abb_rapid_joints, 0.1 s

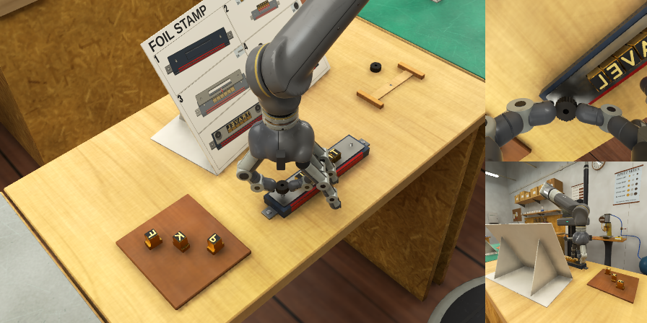R joints -14 74 56 87 129 -69 60, 456 465 43, 0 0 -100, -65 -76 0, 20, tips 0 -23 157, 30 95 176, 0 20 159, -30 96 176. Torso joints 913. Camera -109 920 882, 58 -38 -72, -61 -79 -7
MoveAbsJ [-13.7,74.3,56.4,87.1,129.2,-69.1,59.7], vmax, fine, tool0;
g_MoveTo 20.2;
Set_thumb [0.0,-23.0,157.2];
Set_index [30.3,95.1,175.9];
Set_middle [0.0,20.5,159.3];
Set_ring [-30.3,96.4,176.0];
Set_torso [912.7];

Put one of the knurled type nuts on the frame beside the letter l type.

MoveAbsJ [-13.8,74.5,56.2,87.1,128.9,-68.8,59.8], vmax, fine, tool0;
g_MoveTo 5.6;
Set_thumb [0.0,-18.7,155.3];
Set_index [30.3,94.7,176.1];
Set_middle [0.0,12.7,156.2];
Set_ring [-30.3,96.2,176.1];
